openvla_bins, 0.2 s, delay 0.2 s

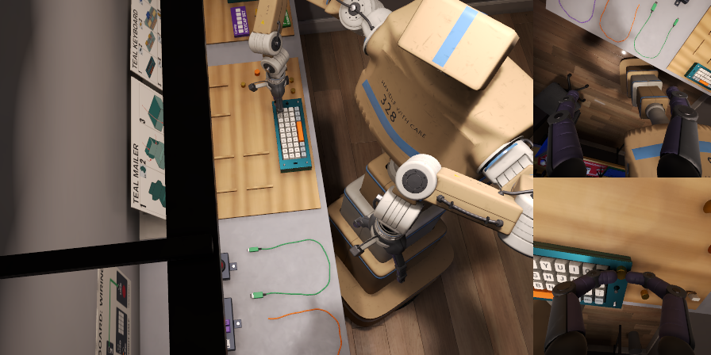R 34 -249 1863, 4 41 91, -23 -88 41, 10, tips 0 -15 130, 0 12 130. L 241 156 1198, 4 42 91, -56 -74 37, 126, tips 0 75 146, 0 -74 147. Base. Camera 1633, -3 -42 -91

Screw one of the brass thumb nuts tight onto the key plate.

128 128 128 132 163 206 0 128 130 128 128 126 127 128 128 128 128 128 128 255 128 128 128 128 128 128 128 128 128
